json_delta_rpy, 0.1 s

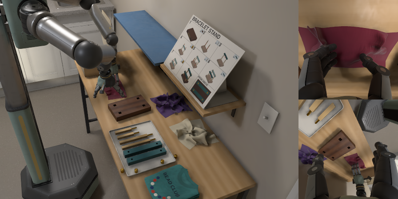R 360 -247 206, 13 22 -97, -88 48 0, 126, tips 0 -76 145, 23 74 147, 0 74 147, -23 74 147. L 475 86 40, 0 0 -100, 10 99 0, 59, tips 0 39 145, 23 -37 147, 0 -38 147, -23 -37 146. Base. Camera 67 -1433 1113, 32 72 -61, 92 -39 3

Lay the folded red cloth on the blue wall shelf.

{"left": {"position": {"x": 0.8, "y": -0.2, "z": -3.6}}}
